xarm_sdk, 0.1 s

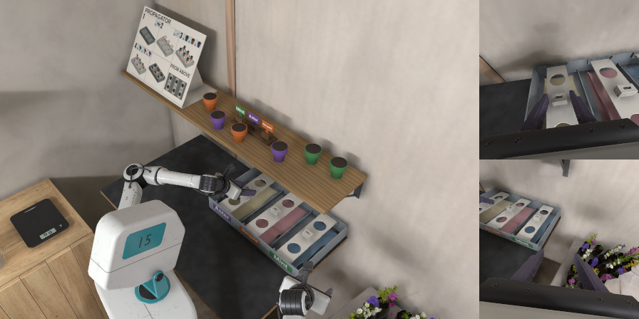R 483 -251 1058, 65 28 -71, 38 -92 0, 77. L 613 278 958, 76 11 -65, 14 -99 0, 54. Base. Camera -77 -660 2153, 43 61 -66, 82 -57 -1
right.set_servo_cartesian([483.1, -251.2, 1058.3, -179.6, -45.1, 22.3])
right.set_gripper_position(509)
left.set_servo_cartesian([612.8, 278.1, 958.1, -179.9, -49.8, 8.1])
left.set_gripper_position(356)
base.move(0.0, 0.0, 0.0)

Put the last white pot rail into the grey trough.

right.set_servo_cartesian([483.1, -251.1, 1058.5, -179.6, -45.1, 22.3])
left.set_servo_cartesian([612.9, 278.0, 958.6, -180.0, -49.5, 8.2])
left.set_gripper_position(355)
